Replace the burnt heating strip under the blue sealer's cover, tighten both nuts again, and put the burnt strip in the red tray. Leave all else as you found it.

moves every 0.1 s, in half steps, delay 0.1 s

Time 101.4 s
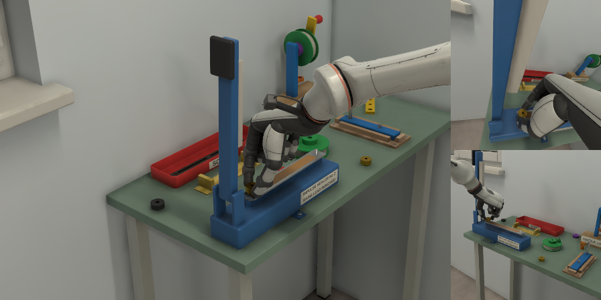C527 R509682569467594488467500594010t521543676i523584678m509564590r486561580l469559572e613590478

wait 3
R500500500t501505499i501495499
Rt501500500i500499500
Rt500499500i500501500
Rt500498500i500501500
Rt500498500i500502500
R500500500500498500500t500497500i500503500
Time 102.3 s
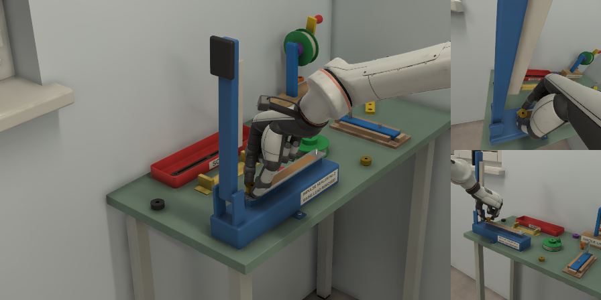C527 R509683569467594490472500596013t522541677i523586678m509564589r486561579l469559572e614590478

R501498498500486500500t500492500i499511500m500498506r500498505l501498503
R500498496500476500500t500488500i499515500m500499505l501497505
R500498500500472500500t500484500i499518500m500499511r500496506l501497508
R499498502499470502500t500483500i499517500m500500506r500498507
R498498503499468502500t500483500i500517500m499500508r500499506l500500504
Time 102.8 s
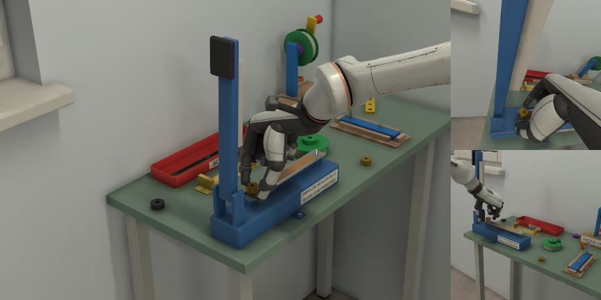C527 R509683569470594486458500591033t521528677i522603678m509563596r486558585l469556578e613590478

R498498503500468500500t500490500m499500505r500501505l501500502
R499498502500468500500t500496500m500499505r500500503l501500502
R501500503499470502500r500500503l501500502
R498500503499470502500t500501500m500500501l500500502
R498500503499468502500
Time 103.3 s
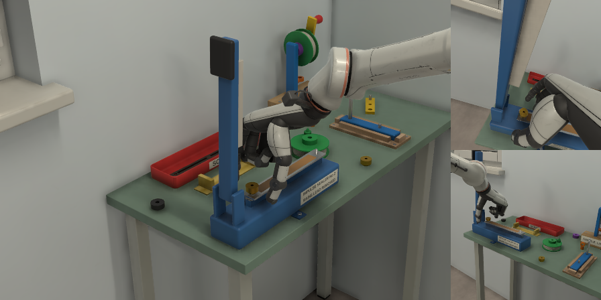C527 R509682569475594477433500574057t521513677i522619678m509561605r486557593l470556583e607589483

R499498502499468502500
R499498502500470500500
R500500500500480500500
hold
hold
